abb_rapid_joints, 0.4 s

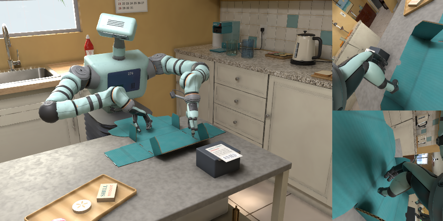R joints 71 58 -58 136 75 -70 10, 429 -47 27, 46 0 -89, -7 100 -4, 30, tips 13 18 105, 18 61 105, 3 61 105. L joints 99 37 -68 67 95 -76 50, 685 41 87, -6 3 -100, -90 42 7, 34, tips 14 -9 99, 13 -73 102, 5 -38 79. Torso joints 147. Base. Camera 1636 -644 605, -81 48 -34, 52 85 -3
T_ROB_R: MoveAbsJ [71.1,58.0,-58.1,135.8,75.1,-69.7,10.0], vmax, fine, tool0;
T_ROB_R: g_MoveTo 30.4;
T_ROB_R: Set_thumb [13.0,17.6,104.5];
T_ROB_R: Set_index [17.8,60.6,105.2];
T_ROB_R: Set_middle [3.3,60.5,105.4];
T_ROB_L: MoveAbsJ [99.5,37.5,-67.6,67.4,94.8,-76.5,50.3], vmax, fine, tool0;
T_ROB_L: g_MoveTo 33.9;
T_ROB_L: Set_thumb [14.3,-9.2,98.9];
T_ROB_L: Set_index [13.2,-73.4,101.6];
T_ROB_L: Set_middle [4.6,-38.0,78.8];
Set_torso [147.5];
Set_base [0.0,0.0,0.0];

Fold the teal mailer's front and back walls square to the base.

T_ROB_R: g_MoveTo 30.0;
T_ROB_R: Set_thumb [12.9,18.0,104.5];
T_ROB_R: Set_index [17.8,60.5,105.2];
T_ROB_R: Set_middle [3.3,60.8,105.5];
T_ROB_L: g_MoveTo 80.2;
T_ROB_L: Set_thumb [12.3,10.5,103.0];
T_ROB_L: Set_index [17.8,-89.3,103.6];
T_ROB_L: Set_middle [3.6,-88.6,105.4];
Set_base [0.1,0.0,0.0];
